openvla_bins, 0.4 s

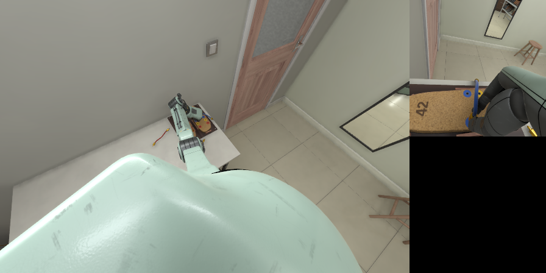R -70 -144 1037, -10 26 96, 99 2 10, 0, tips 18 43 149, 21 70 151, 8 54 76, -14 51 68. Base. Head 43 60. Camera 1721, 0 -50 -87

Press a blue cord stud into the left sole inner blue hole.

128 128 128 127 130 127 0 128 128 128 128 128 128 128 128 128 128 128 128 128 128 128 128 128
